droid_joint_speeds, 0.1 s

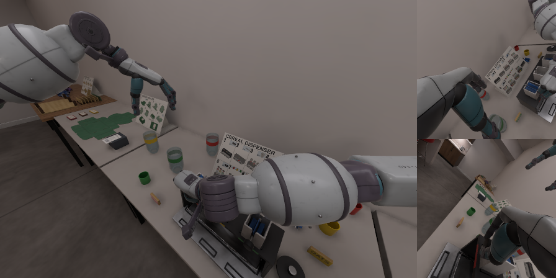R joints 111 18 -105 130 -153 58 -116, 468 233 211, 28 15 -95, 37 90 25, 10, tips 20 36 152, 23 78 154, 9 56 79. L joints 114 84 -65 113 106 -77 -10, 581 418 486, 2 2 -100, -75 66 0, 110, tips 22 7 153, 30 -123 155, 6 -123 155. Torso joints 480. Base. Camera 197 35 682, 76 33 -56, 39 -92 0

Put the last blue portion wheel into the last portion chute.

[-0.09, -0.01, -0.05, -0.04, -0.12, -0.01, 0.01, 1.00, 0.000, 0.000, 0.000, 0.000, 0.000, 0.000, 0.000, 0.000, 0.000, 0.00, 0.00, 0.00, 0.01, 0.00, 0.00, 0.00, 0.08, 0.000, 0.000, 0.000, 0.000, 0.000, 0.000, 0.000, 0.000, 0.000, 0.000, 0.000, 0.000, 0.00]
